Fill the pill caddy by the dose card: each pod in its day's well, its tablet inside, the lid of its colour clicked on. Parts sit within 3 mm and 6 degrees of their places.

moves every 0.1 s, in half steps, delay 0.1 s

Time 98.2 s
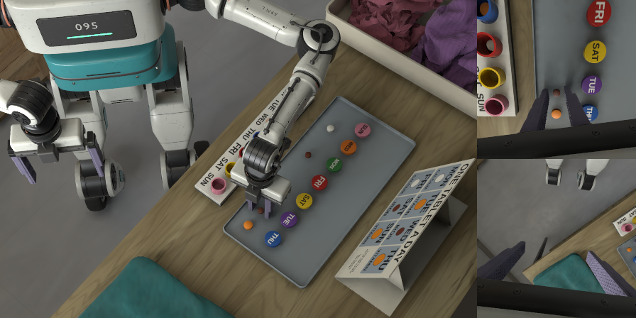C561 R403823417500600500599500511128e336768448 L502889426500600500587500451029e534816493

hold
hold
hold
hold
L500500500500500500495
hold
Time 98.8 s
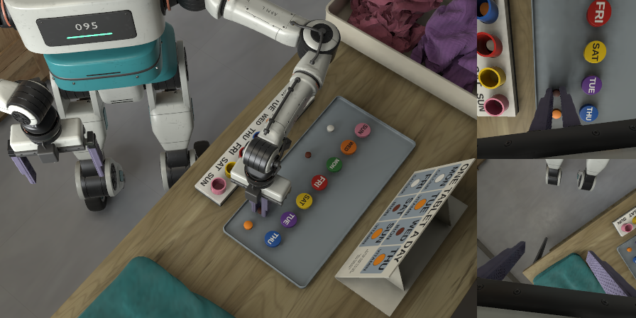C561 R403823416500600500599500511128e336768448 L502889426500600500587500451014e534816493

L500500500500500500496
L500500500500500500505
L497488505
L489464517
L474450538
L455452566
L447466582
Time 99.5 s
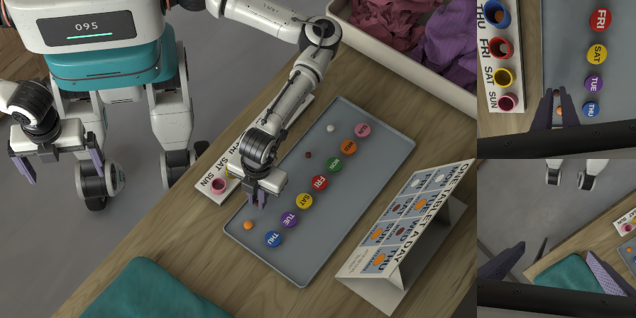C561 R403823416500600500599500511128e335768448 L496880434500600499587499451015e537814498

L446482584
L452496571
L465506551
L480512530502500501500
L491518513
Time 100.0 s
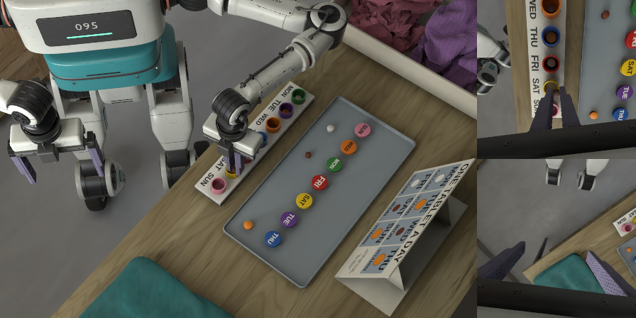C561 R403823417500600500599500511128e336768448 L486878450500600499587499451014e539813503

L498516503
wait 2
L500500500
hold
L500500500500500500524
hold
